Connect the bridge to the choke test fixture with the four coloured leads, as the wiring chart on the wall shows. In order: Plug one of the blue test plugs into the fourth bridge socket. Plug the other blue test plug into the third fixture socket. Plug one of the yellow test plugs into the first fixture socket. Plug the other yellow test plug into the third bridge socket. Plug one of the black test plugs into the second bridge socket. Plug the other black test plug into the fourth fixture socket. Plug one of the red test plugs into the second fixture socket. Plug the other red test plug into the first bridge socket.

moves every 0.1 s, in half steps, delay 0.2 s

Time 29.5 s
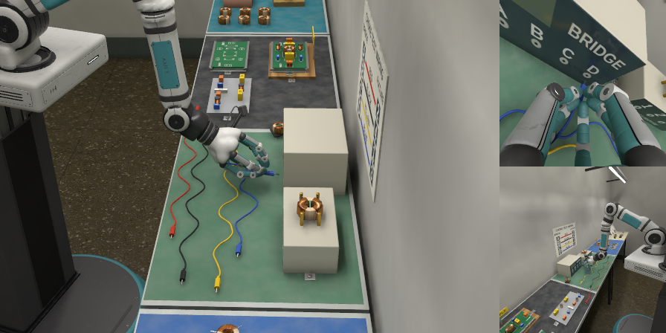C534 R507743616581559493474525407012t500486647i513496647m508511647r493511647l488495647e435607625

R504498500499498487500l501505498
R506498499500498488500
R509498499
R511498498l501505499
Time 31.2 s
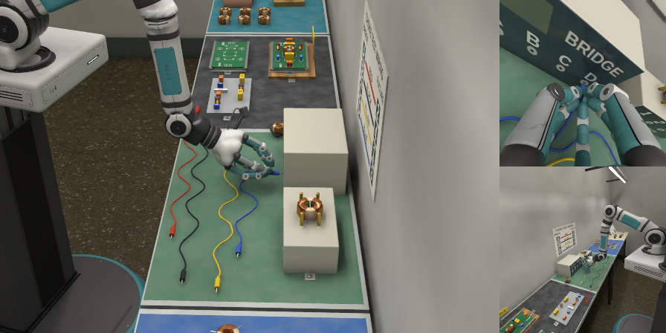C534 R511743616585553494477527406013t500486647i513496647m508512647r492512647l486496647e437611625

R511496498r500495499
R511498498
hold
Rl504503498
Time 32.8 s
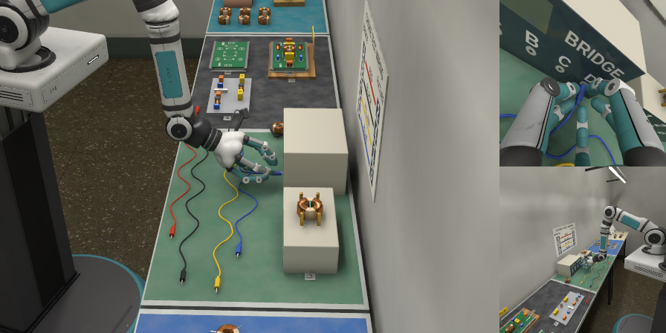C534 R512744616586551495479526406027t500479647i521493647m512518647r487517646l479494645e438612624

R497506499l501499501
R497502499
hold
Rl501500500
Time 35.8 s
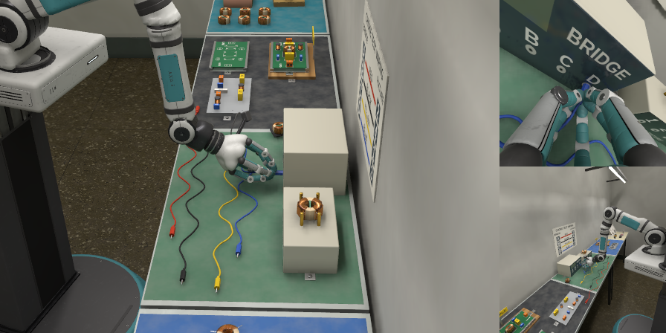C534 R513746616586551497481527406004t500492646i508499647m502509646r492510647l488496649e439614623

Ri477506483m489479484l527509481
R504496500t500504495i489502490m496489491r509489490l515505488
R502496499t500485500i511495498m510508498r496507497l492498496
R500498500t500477502i525490500m518519501r488519500l478494499
R496498500t500478502i525492502m518520503r486521501l477494500
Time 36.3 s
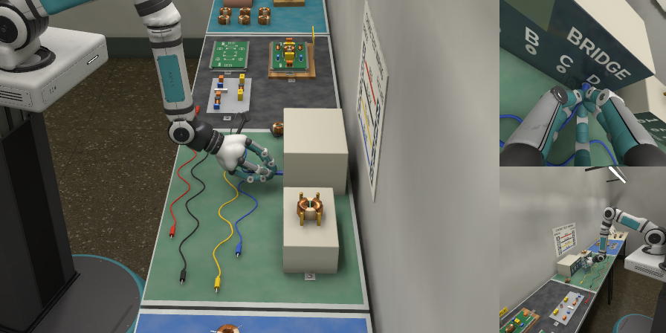C534 R513746616586550497481527406004t500491645i508499647m503509646r492509647l489495648e439615623

Rt500484501m511514502r490515502
R492496498500502500500t500493500r496506500l493498500
R487486498r499501500
R479476501
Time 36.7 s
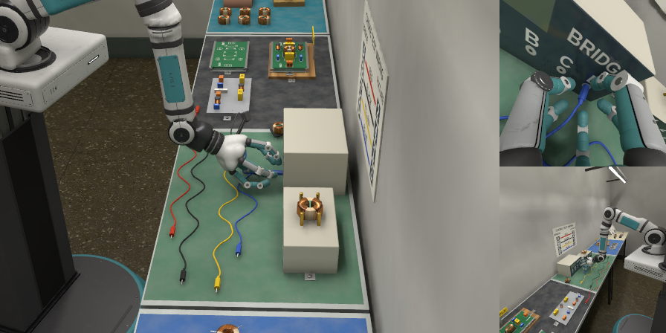C534 R514746616587550497481527406051t500467646i532490647m520527647r480528646l467490647e439615623

R471466502501500502500
R463458497501502506500
R455452488501508513500
R454454475502520518500
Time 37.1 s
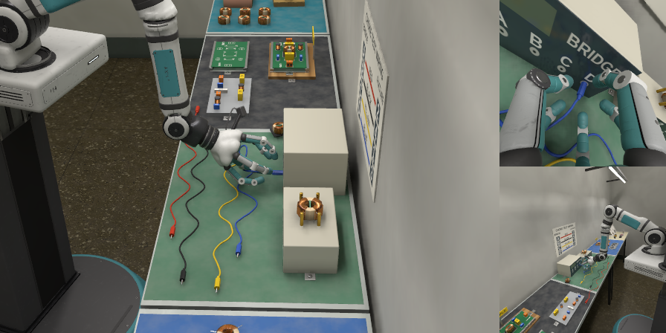C534 R510742617586550496480527406056t500464646i534489647m521529646r479529646l466489647e436610624

R467470450502540515500
R482492429502556511500
R491506421503564508500
R495508420503566508500
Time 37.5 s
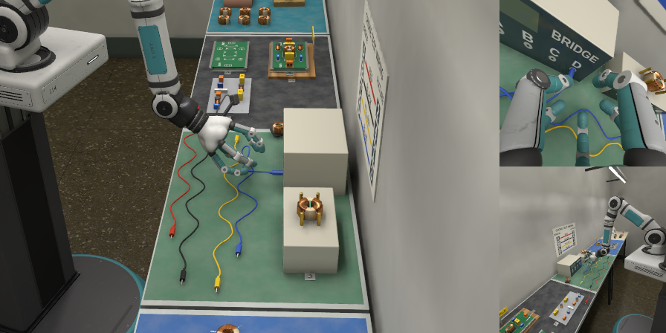C534 R501733610579559483462525411056t500464646i534489647m521529646r479529646l466489647e428597626

R495508420503564505500
R496508422503562505500
R496508425503562505500
R497508427505560504500
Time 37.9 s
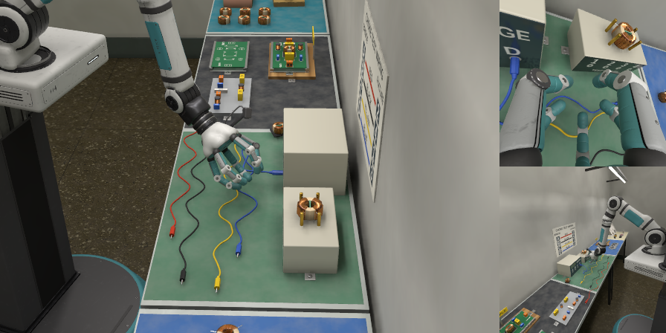C534 R499735592560564452425524439056t500464646i534489647m521529646r479529646l466489647e430598629

R497510424505560504500
R497508419504562502500
R496510418506564501500
R496516418507562500500
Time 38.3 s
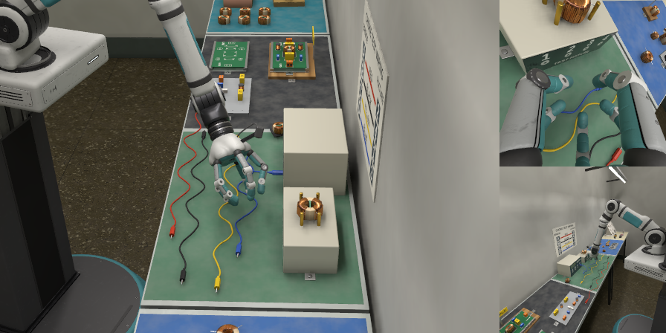C534 R498737575532568433405523478056t500464646i534489647m521529646r479529646l466489647e433604627

R496524429507556500500
R495534454506538501500
R496536479501518502500
R496520493
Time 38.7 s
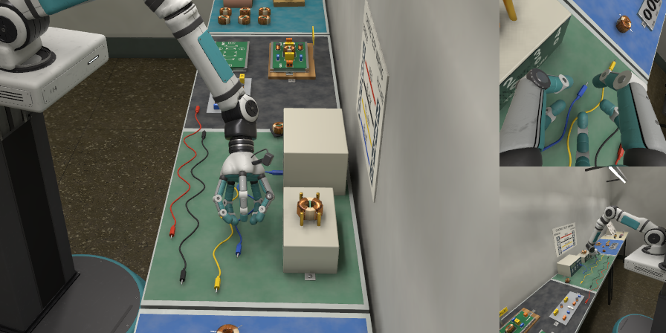C534 R497741558499571430405522523056t500464646i534489647m521529646r479529646l466489647e438615620

hold
hold
hold
R496506498502500499500t500502500i497500500m499499500r501498500l502501500
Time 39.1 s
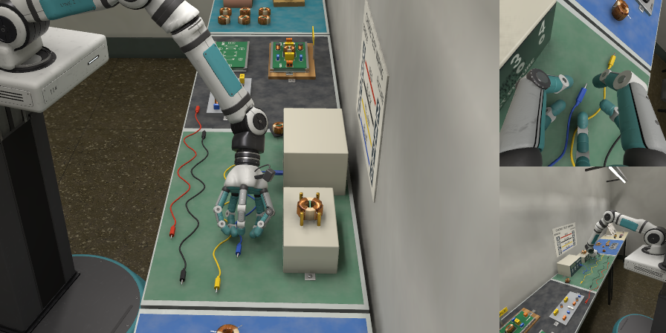C534 R496746556493571430407521531056t500464646i534489647m521529646r479529646l466489647e440621618

R491512496t500505500i494502500m497496500r503496500l506502500
R487516494t500508500i491503500m495493500r505493500l509503500
R487516494501500497500t500510500i490503500m494491500r506492500l510503500
R491518496t500511500i489503500m493491500r507491500l511503500
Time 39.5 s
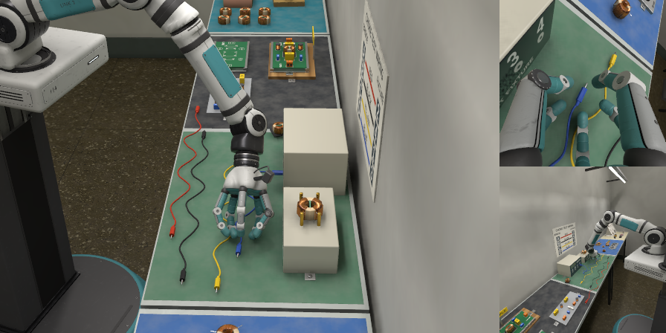C534 R496748555493572431407521531052t500467646i532490647m520527646r480527646l468490647e440622618

R493518497t500511500i489504500m493491500r507490500l511503500
R496514498t500506500i496501499m496495499r504494499l506502499
R499506498t500503498i493502497m496495497r503495497l506502497
R498504501t500503498i494502497m497496497r503496497l506502497
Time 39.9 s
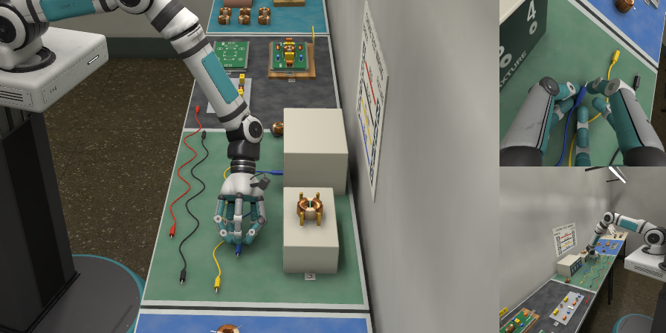C534 R494752555494572431408522531026t500480647i520494647m513517647r487518647l480493647e441624617

Rm498497499r502497499
R497502499
R499502498l501501500
R499502498r500499500
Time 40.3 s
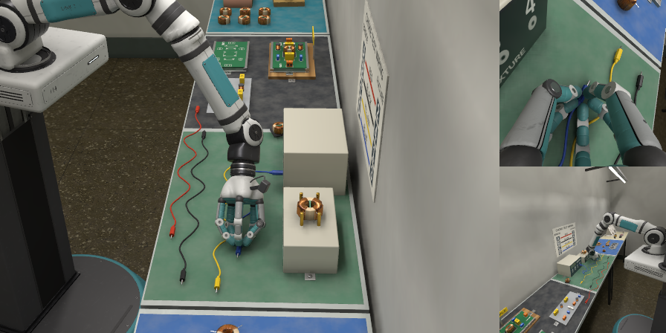C534 R494753555494572431408522531015t500484645i513496645m509512644r491513644l486495645e441625617

hold
Rt500500501
R496498498
R496484498
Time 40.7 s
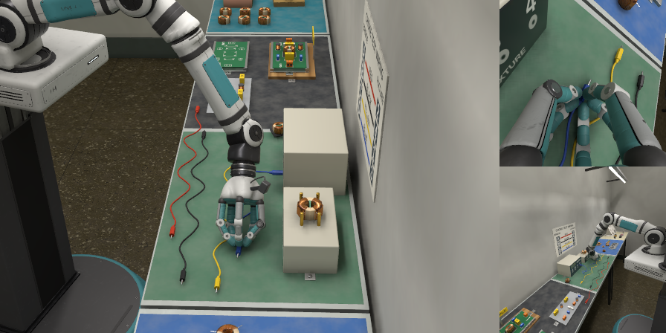C534 R494754555494572431408522531013t500485645i512496644m509512645r493512644l488495644e441625616

R496466498t500501500i499500500m499499500l500501500
R497450499500494500500l501501500
R496444500500484500500
R494454499498470501500i499501500r500498499
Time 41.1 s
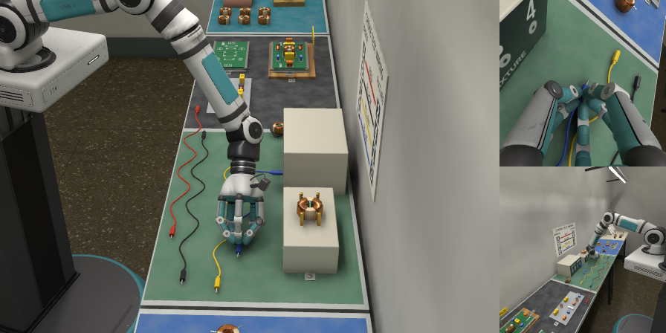C534 R494750554494572431408522531013t500485645i512496644m508511645r492512645l487495645e440623617

R493470497497460499500t500501500m499499500l502501499
R492484498499452498500
R490492499499450498500i499500500l502502499
R490498499498452501500r501498500
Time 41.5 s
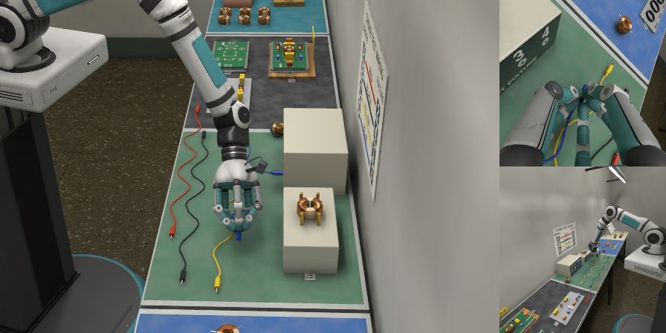C534 R494741554508571431403522511012t500486645i511496644m508511645r492512645l487495645e435611617

R493500500498454501500m499499499
R494500499499456498500
R494498499499458498500t500501499i498501499l502502499
R493498497499458498500
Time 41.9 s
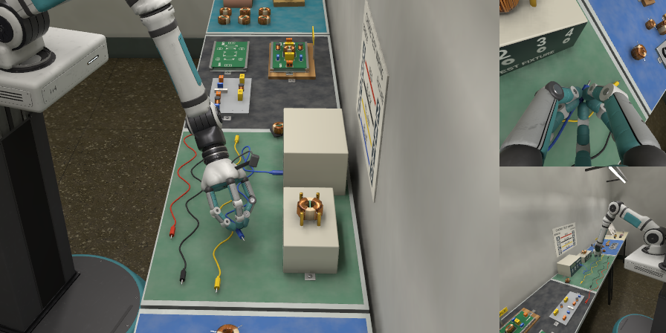C534 R493741555532571437405522476011t500486646i511496645m507511645r493512645l488495645e430605613

R493500497499456498500i499501500
R494500499499456498500t500501500
R496498498499458498500
R496498498499458498500
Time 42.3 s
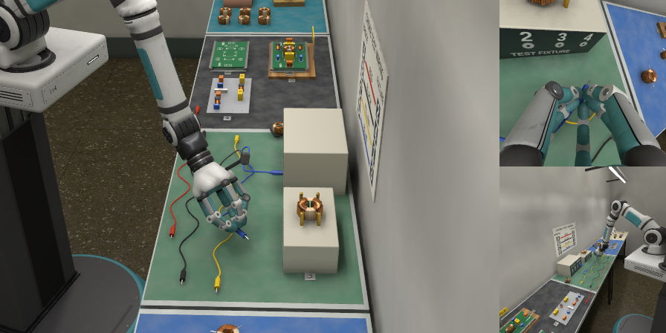C534 R493741554551570450418522448011t500486645i510497645m507511645r493512645l488495645e425603606

R496498498499456498500m499498500
R496500498500456500500i499500499r501497499l502502499
R499500498502454499500m499498499
R503502498501454497500
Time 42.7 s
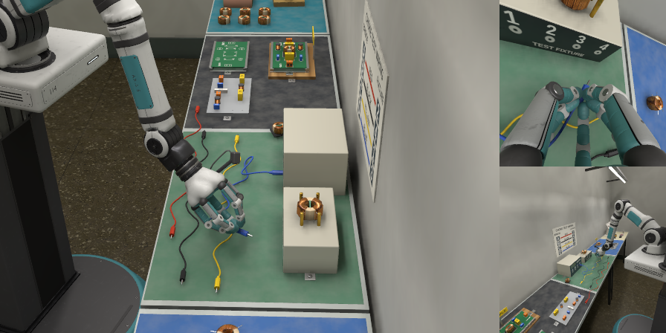C534 R492741555565569468438522425011t500487645i510497645m507511645r493512645l488495645e420603599

R518506498499458498500i498501500
R534510498500466500500
R542510500500478500500
R539510499
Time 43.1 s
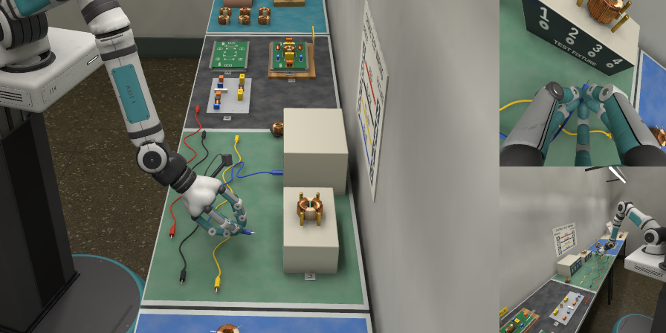C534 R494742554572569490466523409010t500487645i510496645m507510645r493511645l488495645e417607591

R526506500i499501499l503502499
hold
Rt500502500
hold
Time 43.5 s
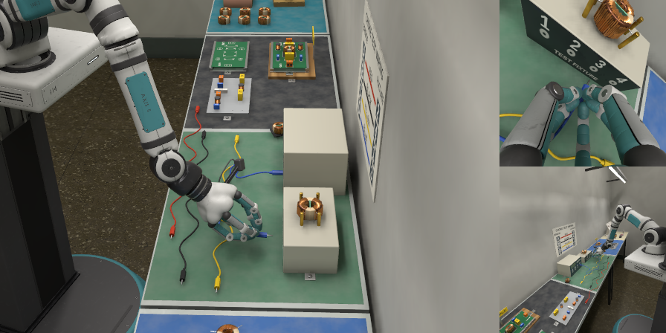C534 R503744554572569497474523406010t500486646i510497645m507510645r493511645l488495646e420612590

R498498501t500499501i504499502m501502502r498500501l498500501
Ri503499502m501501502l498501501
hold
R499498503
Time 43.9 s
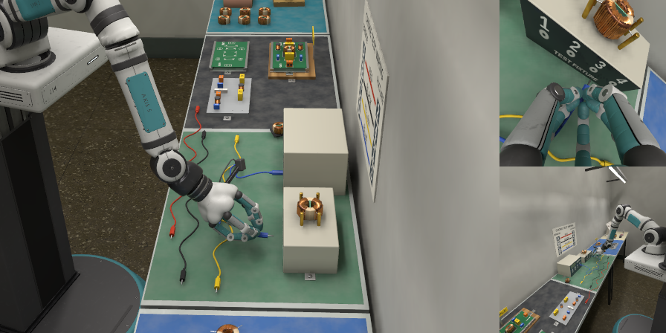C534 R503744554573569497474523406011t500487646i511497646m507511645r493512646l488495646e420612590

hold
Rr500498501
hold
Rr501498500
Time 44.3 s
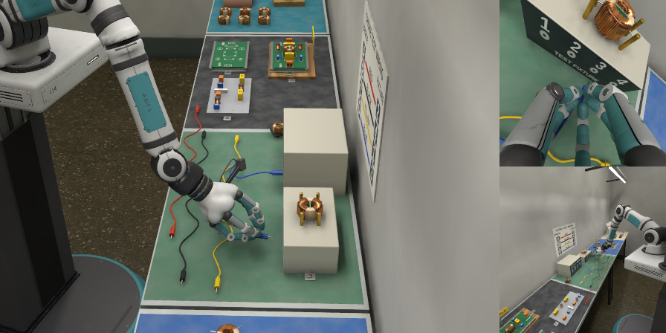C534 R503744555572569497474523406013t500486647i513496647m508511647r491512647l486495647e420612590

Rr501498499
hold
Rl500502500
Rr501499499l500502500
